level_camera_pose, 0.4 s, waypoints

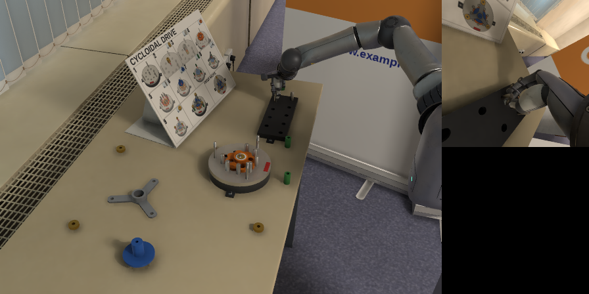R 185 856 1400, 0 100 0, -14 0 99, 7, tips 13 27 104, 20 47 106, 5 47 106, -8 34 55. Base. Camera 903, 0 61 79, 100 0 0
R546714600500600500486500599007t500500500i500500500m500500500r500500500 B500500500

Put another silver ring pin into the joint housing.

R546709599500600500485500599000t500507498i500498500m500497498r500500498 B500499500
